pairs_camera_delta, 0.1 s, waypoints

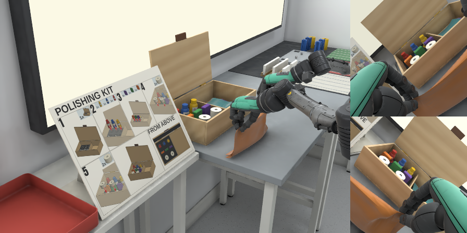R 309 -45 1350, -26 83 50, -89 -41 22, 0, tips 15 38 125, 23 52 126, 8 52 127, -10 43 56, -22 42 51. L 199 27 1202, -20 77 60, 63 57 -52, 0, tips 15 -35 125, 23 -49 125, 7 -49 126, -10 -43 56, -22 -42 51. Base. Camera 1439, 0 -91 -42

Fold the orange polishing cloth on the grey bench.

R: position x=+13 y=+14 z=-4 rotation rx=+1.5 ry=-1.3 rz=+2.7 grip=+1 thumb thumb_x=+2 thumb_y=+21 thumb_z=-8 index index_x=-2 index_y=-9 index_z=-4 middle middle_x=-2 middle_y=-12 middle_z=-6 ring ring_x=+0 ring_y=+0 ring_z=+0 little little_x=+1 little_y=-1 little_z=+1 | L: position x=+14 y=+14 z=-5 rotation rx=+2.5 ry=-0.8 rz=+1.8 thumb thumb_x=+1 thumb_y=-15 thumb_z=-5 index index_x=-2 index_y=+6 index_z=-3 middle middle_x=-1 middle_y=+6 middle_z=-3 ring ring_x=+0 ring_y=+0 ring_z=+0 little little_x=+1 little_y=+1 little_z=+1 | base forward=+0 left=+0 turn_left=+0.0
